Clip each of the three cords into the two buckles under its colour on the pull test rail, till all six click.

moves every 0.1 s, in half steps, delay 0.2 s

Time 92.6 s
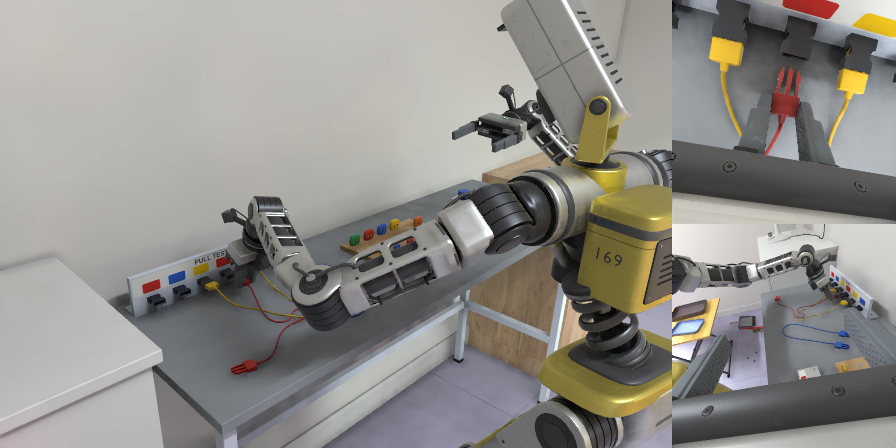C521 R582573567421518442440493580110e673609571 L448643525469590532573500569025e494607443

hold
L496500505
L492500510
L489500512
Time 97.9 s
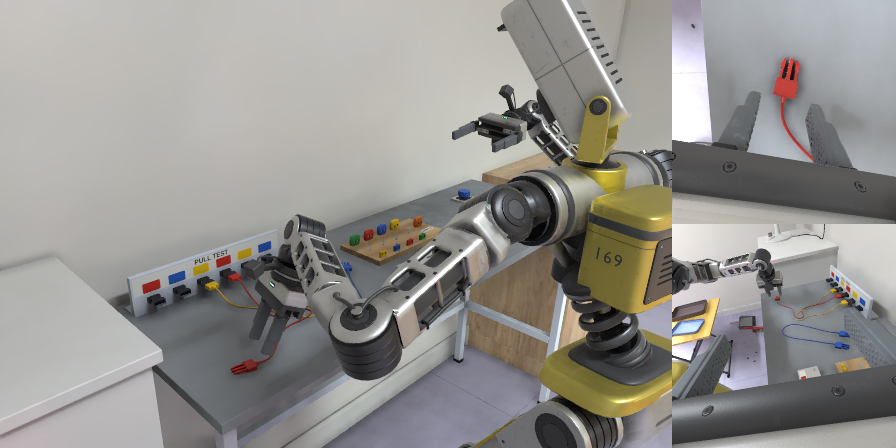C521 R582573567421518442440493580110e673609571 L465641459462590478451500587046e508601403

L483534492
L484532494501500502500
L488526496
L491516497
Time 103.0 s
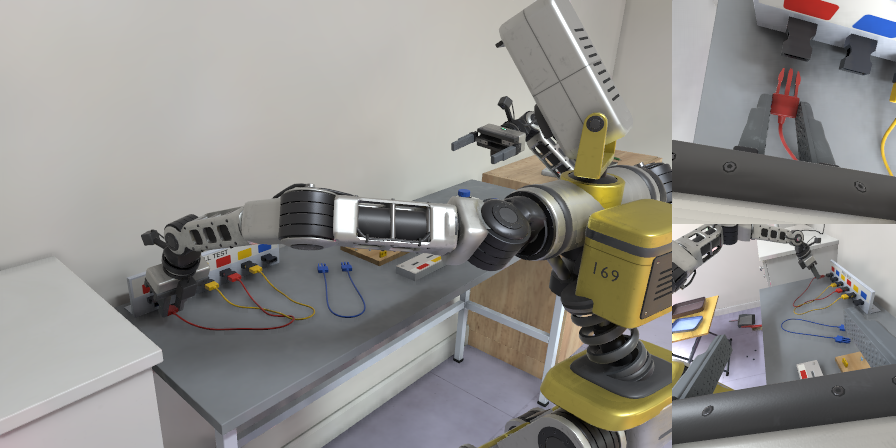C521 R582582567421518442440493580110e673619571 L416643494469590532573500569025e489573437

R500540500e502540499 Le504526492
R500540500e500538500 Le504526495
R500538500e501538502 Le504526495
R500534500e499536503 Le505526497
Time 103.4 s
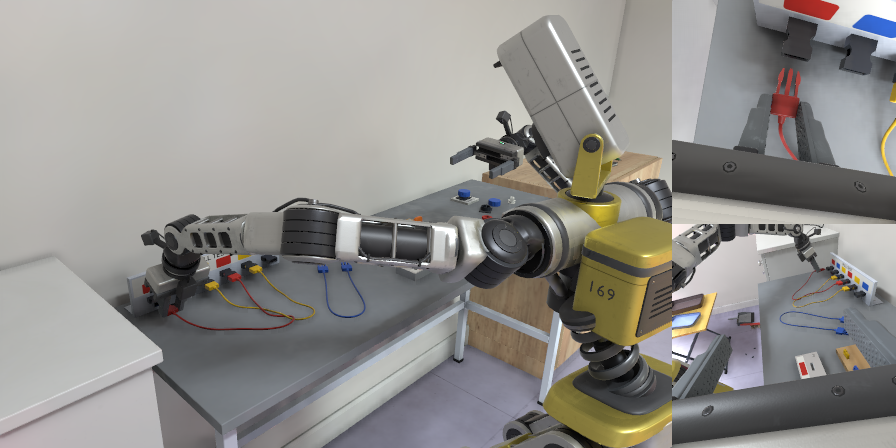C521 R582591567421518442440493580110e673628571 L416643494469590532573500569025e490579436

R500528500e498532504 L500502500e503526498
R500524500e498526501 Le503520498
R500518500e500520500 Le502514499
R500512500e500514500
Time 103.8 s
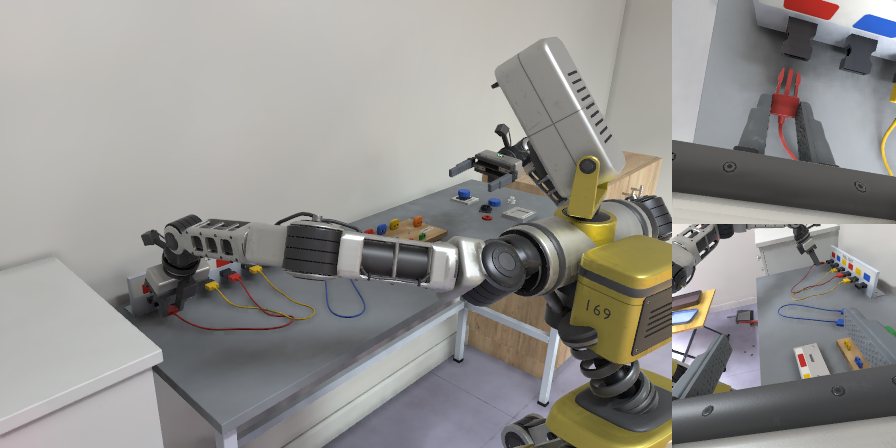C521 R582598567421518442440493580110e673635571 L416643494469590532573501569025e491585435

R500506500
R500502500
hold
hold
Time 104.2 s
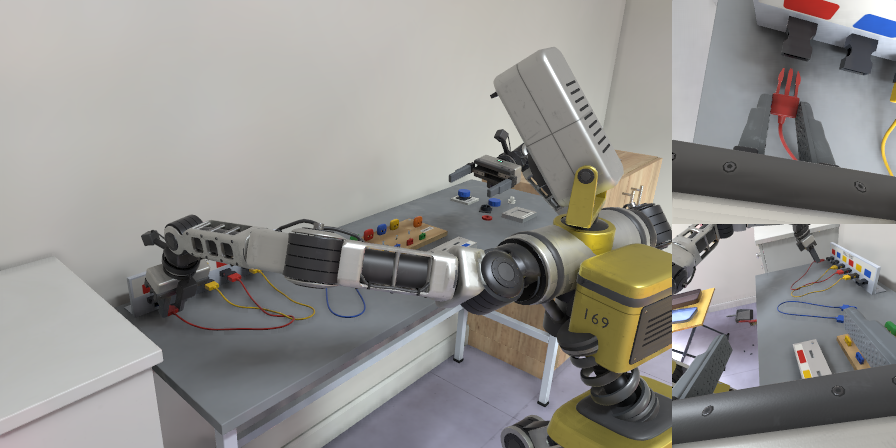C521 R582600567421518442440493580110e673637571 L416643494469590532573500569025e491586435

L496502505502500499500
L491502511
L487502513501502502500
L487500516501502502500
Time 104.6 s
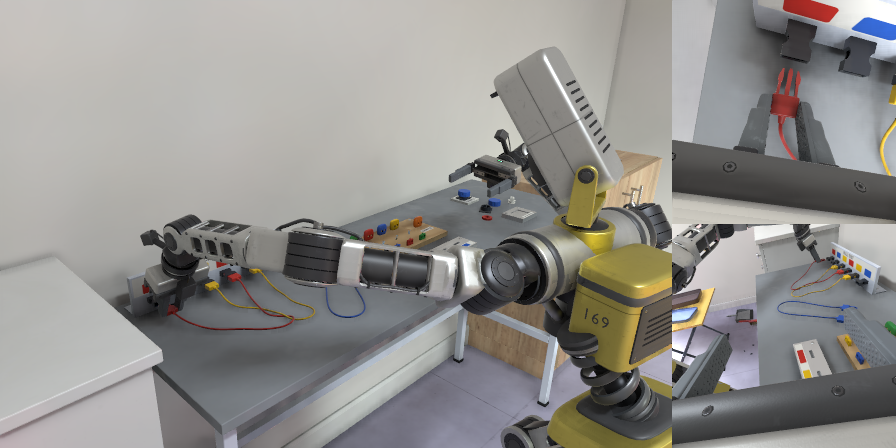C521 R582600567421518442440493580110e673637571 L415643495470590532572500569025e491586437

L484500516
L484500518
L481500518
L480500521
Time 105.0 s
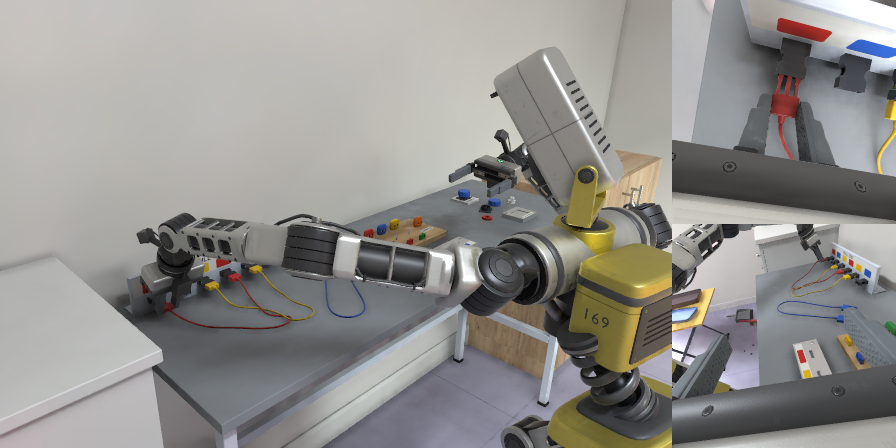C521 R582600567421518442440493580110e673637571 L412643499470590533573499568025e490586443

L480500521503498505500
L475502524
L481500518
L484500516505498507500
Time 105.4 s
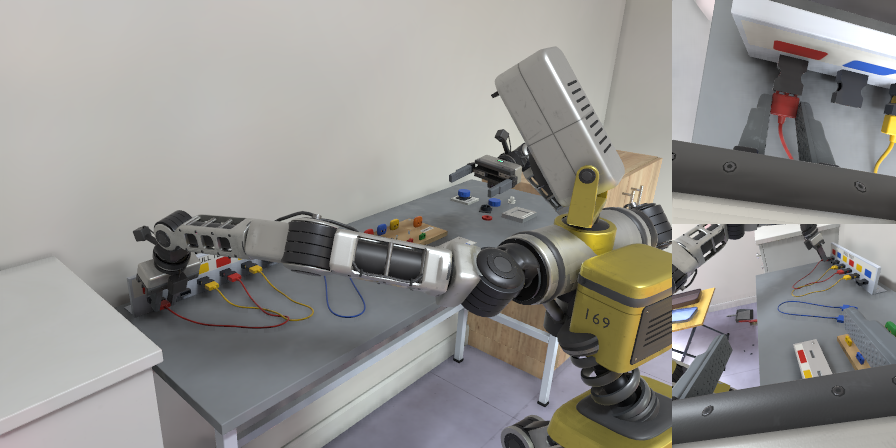C521 R583600567421518442440493580110e673637571 L409643501470590533573499568025e489588450

hold
hold
L495500506502500503500
L502500496501500502500
